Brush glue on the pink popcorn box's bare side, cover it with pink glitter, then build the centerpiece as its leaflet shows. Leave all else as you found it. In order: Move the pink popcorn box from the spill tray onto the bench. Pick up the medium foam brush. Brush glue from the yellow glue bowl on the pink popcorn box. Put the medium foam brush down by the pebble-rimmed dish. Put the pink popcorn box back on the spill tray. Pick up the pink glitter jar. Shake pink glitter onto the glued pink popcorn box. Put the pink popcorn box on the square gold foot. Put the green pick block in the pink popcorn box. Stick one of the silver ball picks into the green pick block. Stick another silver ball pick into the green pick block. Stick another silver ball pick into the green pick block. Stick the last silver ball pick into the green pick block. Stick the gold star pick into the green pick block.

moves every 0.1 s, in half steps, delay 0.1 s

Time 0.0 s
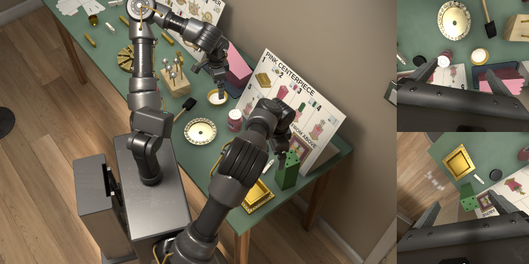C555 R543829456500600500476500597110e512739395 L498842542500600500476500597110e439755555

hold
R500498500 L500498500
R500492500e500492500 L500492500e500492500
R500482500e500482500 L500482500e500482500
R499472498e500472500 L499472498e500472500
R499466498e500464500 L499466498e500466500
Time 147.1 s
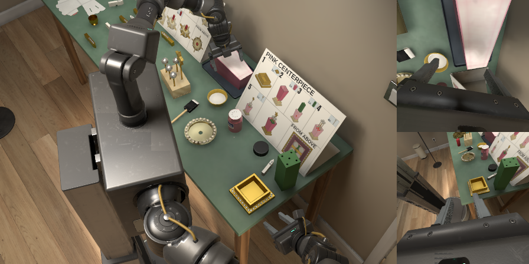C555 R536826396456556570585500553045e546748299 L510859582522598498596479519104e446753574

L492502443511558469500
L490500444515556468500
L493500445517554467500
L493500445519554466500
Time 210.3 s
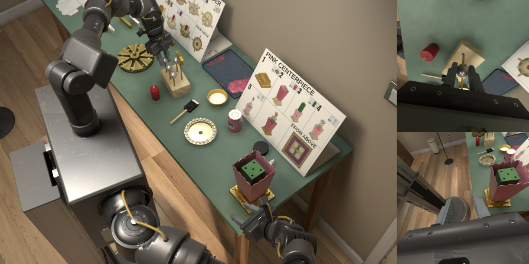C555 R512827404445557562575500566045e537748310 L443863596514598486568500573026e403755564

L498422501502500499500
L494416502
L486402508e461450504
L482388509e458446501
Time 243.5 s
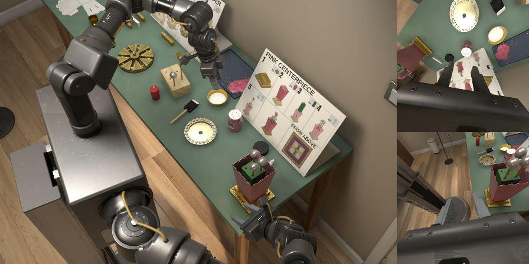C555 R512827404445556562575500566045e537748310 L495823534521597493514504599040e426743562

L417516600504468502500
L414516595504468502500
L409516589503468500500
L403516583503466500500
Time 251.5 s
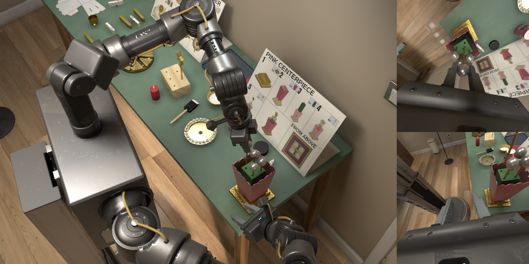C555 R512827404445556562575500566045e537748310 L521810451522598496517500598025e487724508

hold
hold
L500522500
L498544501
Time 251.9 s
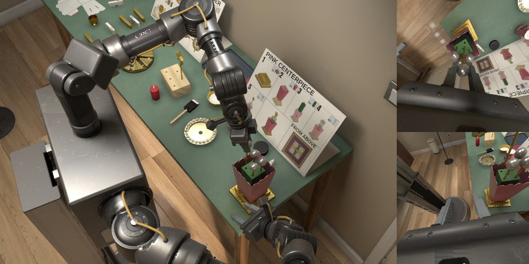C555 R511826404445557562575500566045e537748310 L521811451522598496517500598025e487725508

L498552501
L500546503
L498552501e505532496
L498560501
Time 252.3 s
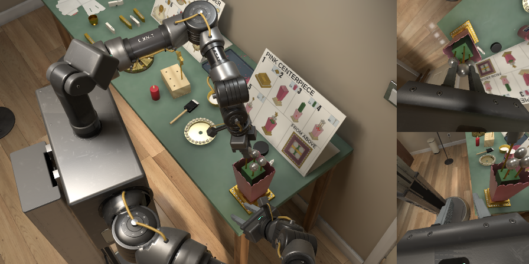C555 R512827404445557562575500566045e537748310 L521821452522598496517500598025e488732508

L500560500
L500552500
L500532500
hold
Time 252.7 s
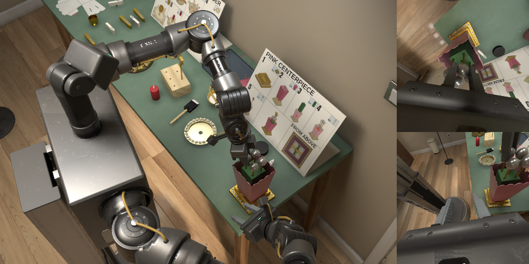C555 R512827404445556562575500566045e537748310 L521832452522598496517500598025e488740507

hold
hold
hold
hold
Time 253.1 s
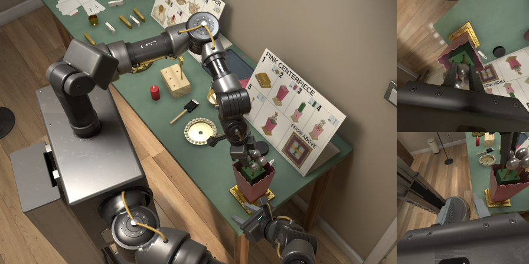C555 R511827404445557562575500566045e537748310 L521832452522598496517500598025e488740507

L498500501500500500511
hold
hold
hold
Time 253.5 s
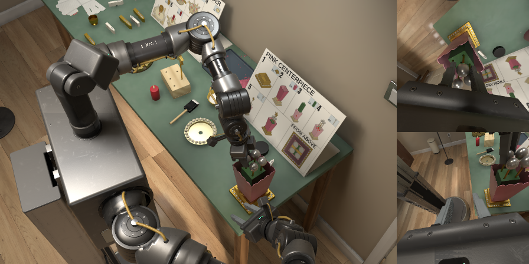C555 R512827404445556562575500566045e537748310 L521832452522598496517500598036e488740507

hold
hold
L500470500
L501438504
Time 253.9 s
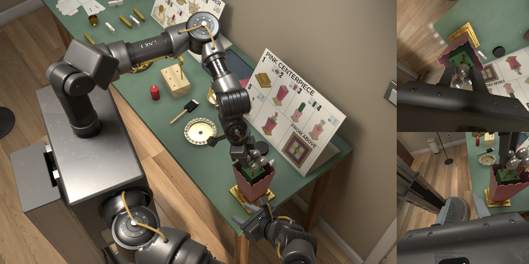C555 R512827404445556562575500566045e537748310 L521830452522598496517500598036e488739507

L496422528500506500500
L488428557501512502500e468440557
L483456590500518503500e451460584
L481484612500522503500e439482596
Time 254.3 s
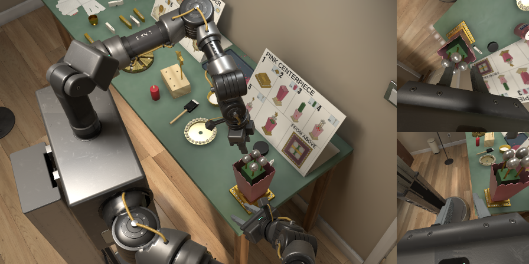C555 R511827404445556562575500566045e537748310 L519817462521598495525500597036e482728518

L483502623500522503500
L485502624501522502500
L484502622500522500500
L477502620500522500500e419498579
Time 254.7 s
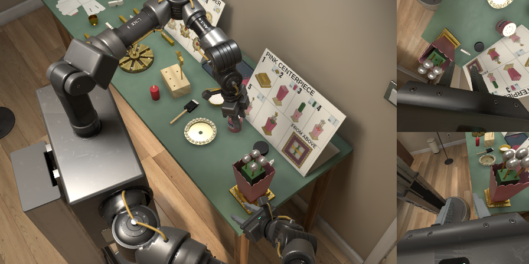C555 R512827404445557562575500566045e537748310 L516817487519598492540500592036e467729538

L471502617500522500500
L465502619500522500500
L459502616500520500500
L454502615500520500500
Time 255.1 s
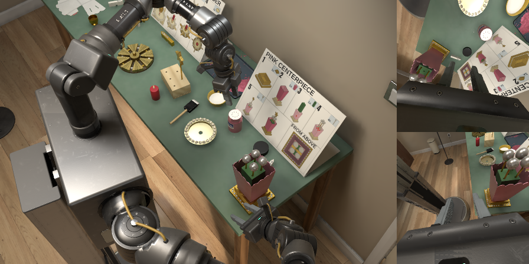C555 R511827404445556562575500566045e537748310 L509817511517598488553501585036e449729552

L449502611500520500500e414500545
L441502607500520500500e413496538
L434502602500522500500e412496533
L427504600500522500500
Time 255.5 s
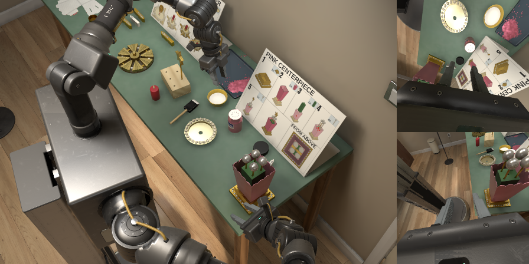C555 R511827404445556562575500566045e537748310 L497818533516598486565501576036e431729560

L425502597500522500500
L420504593500522500500
L417504593500522500500
L419504591499522498500
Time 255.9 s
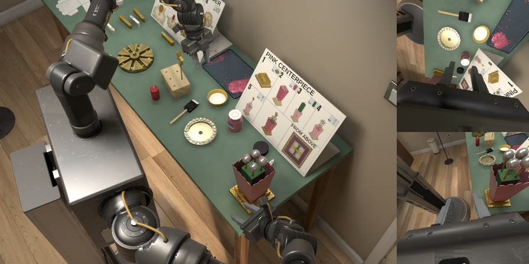C555 R511827404445557562575500566045e537748310 L483818550514598483575501566036e418730564

L422504596499524498500e444502505
L426506598499524498500e457498502
L437504600499524498500
L448504597499522498500
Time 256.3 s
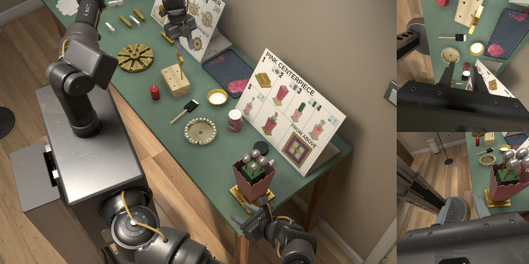C555 R511827404445557562575500566045e537748310 L466819573512597479586500551036e404731565

L461504582500518500500
L473504558500512500500
L487500532
hold
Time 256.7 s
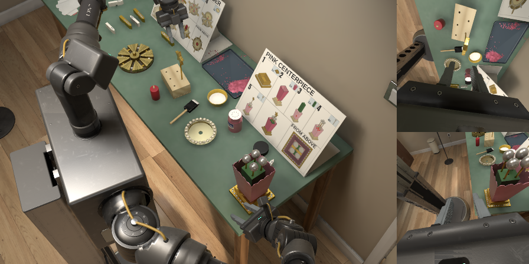C555 R512827404445557562575500566045e537748310 L460820586511597477590500543036e406731565

hold
hold
hold
hold
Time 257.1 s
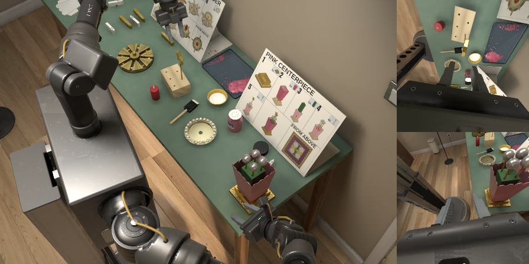C555 R511827404445557562575500566045e537748310 L460820586511597477590500543036e406731565

L502502499
hold
L502500499
hold
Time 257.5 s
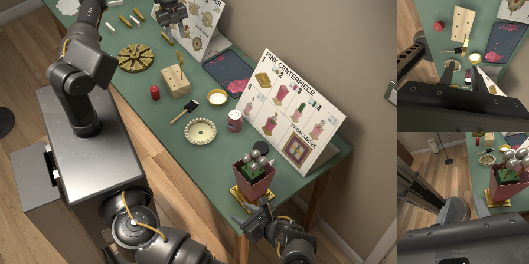C555 R511827404445557562575500566045e537748310 L460820586511597477590500543036e406731565

hold
hold
L500532497500502500500
L501564494
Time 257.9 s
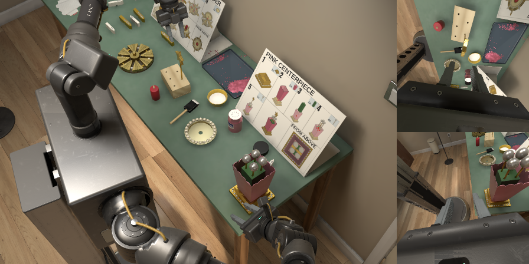C555 R511826404445557562575500566045e537748310 L460822585511597477591500542036e407732565

L500590493501502502500e512558503
L501592494e514558502
L500584497
L500568500
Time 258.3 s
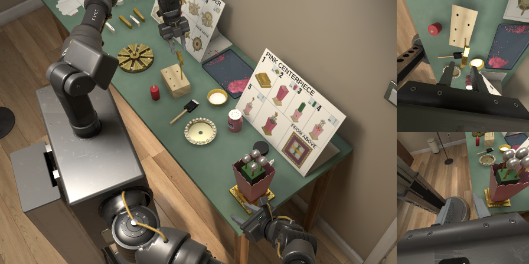C555 R512827404445557562575500566045e537748310 L460840584509597477591501542036e411743565

L499558498
L499548498
L499530498
hold
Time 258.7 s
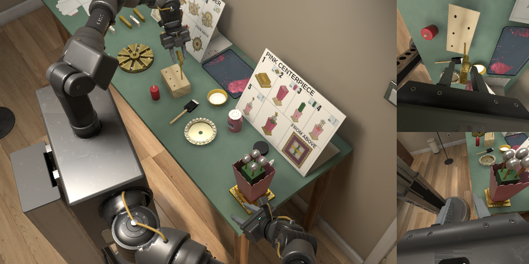C555 R511827404445557562575500566045e537748310 L460850584509597477591501542036e413748565

hold
L500500500
hold
hold
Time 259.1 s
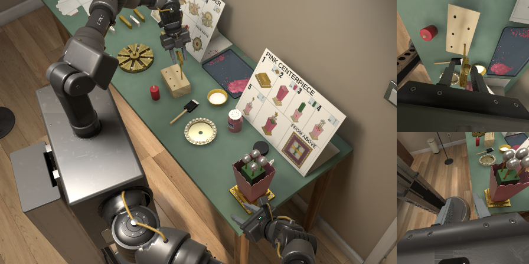C555 R511827404445557562575500566045e537748310 L460850584510597478591500542036e413748565

L500500500500500500471
hold
hold
hold
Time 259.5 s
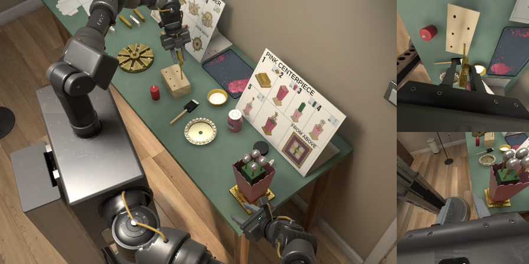C555 R511827404445557562575500566045e537748310 L460850584510597478591500542015e413748565

hold
hold
hold
hold
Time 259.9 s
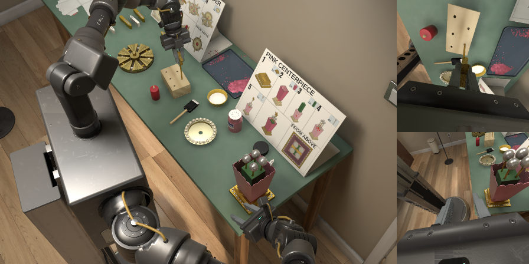C555 R511827404445557562575500566045e537748310 L460850584510597478591501542011e413748565

hold
hold
L498498501
hold
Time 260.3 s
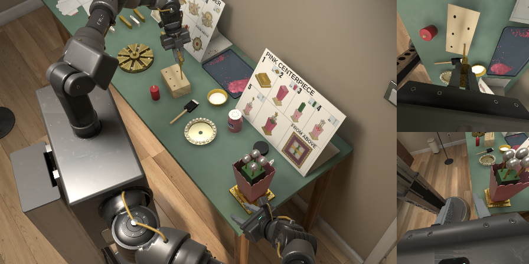C555 R511827404445557562575500566045e537748310 L460850584510597478591501542011e413748565

hold
hold
L499472498
L499444498
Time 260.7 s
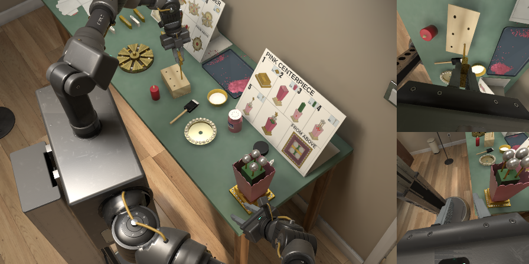C555 R512827404445557562575500566045e537748310 L460848584510597478591501542011e412747565

L500424500
L499420498
L500404497
L504392492
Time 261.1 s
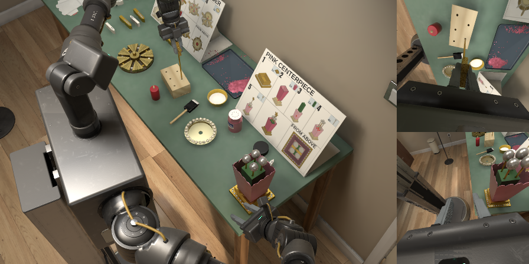C555 R511827404445556562575500566045e537748310 L460831584510597478591500542011e407739566

L518394467e480450500
L530408437e484460499
L545426414500498500500e498466497
L555442401498496501500e510470497
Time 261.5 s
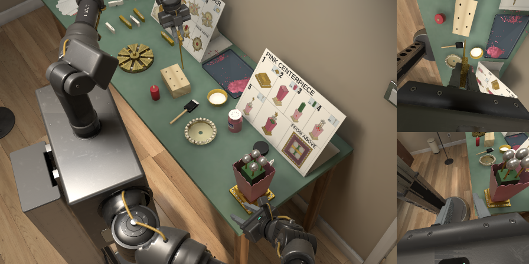C555 R511826404445557562575500566045e537748310 L465812574510597479591500542011e403731565

L566448398498496501500e529468496
L572452403497496500500e547466492
L577454407497496500500
L579456405499496498500
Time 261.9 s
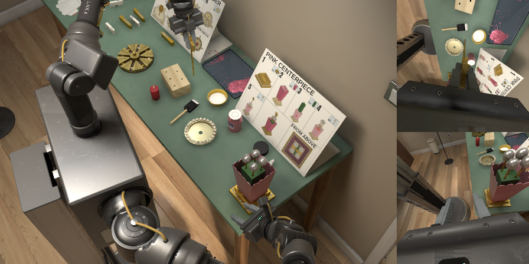C555 R511827404445557562575500566045e537748310 L480802554511597479589500545011e412724564

L579458405500496500500
L578460404500496500500
L573462400497496500500e577468472
L567464397499496498500
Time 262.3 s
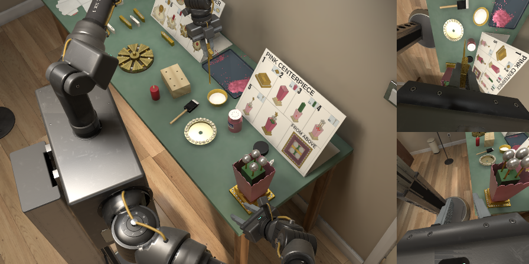C555 R512827404445557562575500566045e537748310 L495794534511597479588500548011e427719560

L563464395499496498500
L558462391500496500500
L551462389
L545462386499496498500
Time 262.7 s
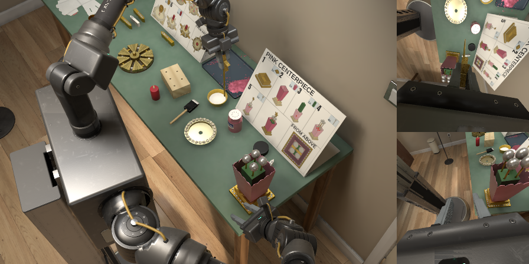C555 R511826404445557562575500566045e537748310 L506787515512597479586500550011e439714554

L538466384499496498500e564472452
L531468382e565468444
L526470378500496500500
L526474378
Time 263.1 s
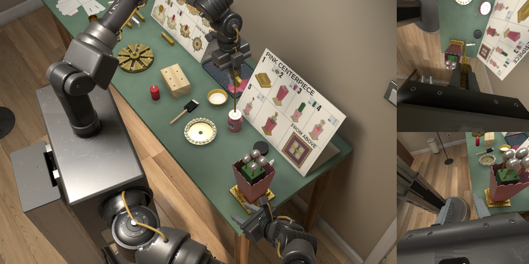C555 R511827404445557562575500566045e537748310 L514781491513597480585500552011e454709543

L526480378498496501500
L527488377497496500500
L535496384499496498500e565490416
L541500392499496498500e559490413
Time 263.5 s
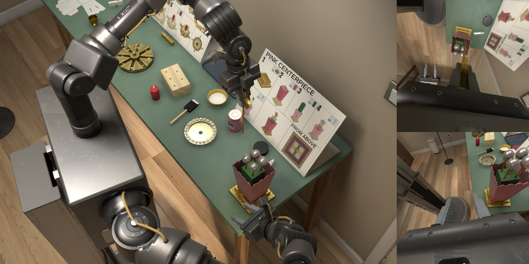C555 R512827404445557562575500566045e537748310 L519777466513597480584500555011e468705528

L539502413
L529504436499498498500
L516502468
L504500492
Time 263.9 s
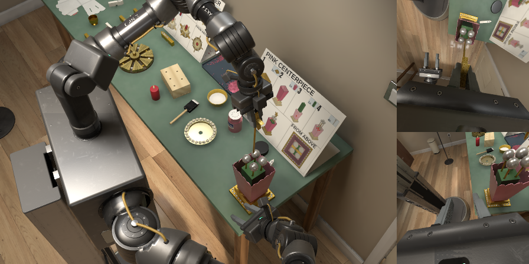C555 R512827404445556562575500566045e537748310 L526778449514597480582500557011e478704513

hold
hold
hold
L502522503501498502500
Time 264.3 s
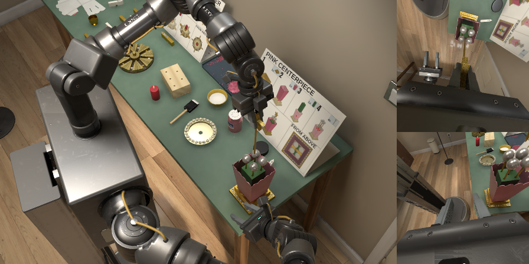C555 R511826404445557562575500566045e537748310 L526778449515597479582500557011e479704512

L505544506
L502558506
L501558504
L500560503
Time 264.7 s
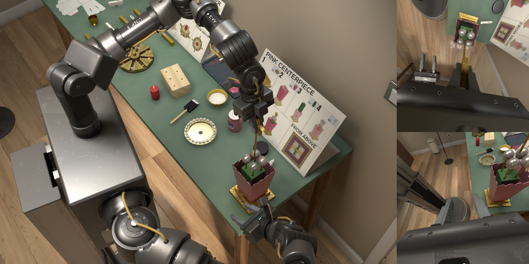C555 R512827404445556562575500566045e537748310 L527787450514597480582500557011e480709512

L498558501
L497554500
L499546498e505524504
L500528500
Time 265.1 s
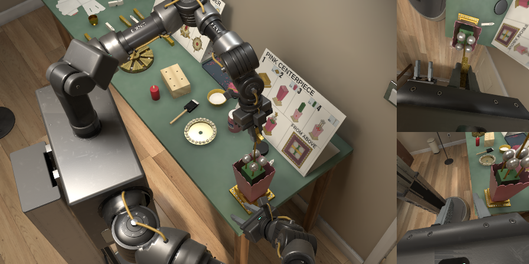C555 R512827404445557562575500566045e537748310 L527799450514597480582500557011e483719513

hold
hold
hold
hold
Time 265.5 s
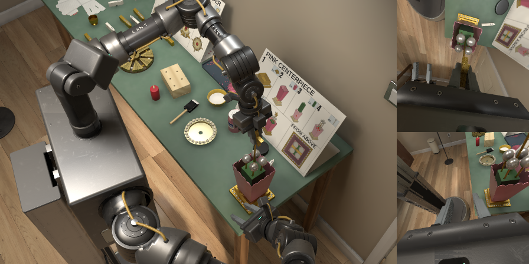C555 R511827404445557562575500566045e537748310 L527800450514597480582500557011e483719513

L500512497
L499530496
L498552497
L499564498
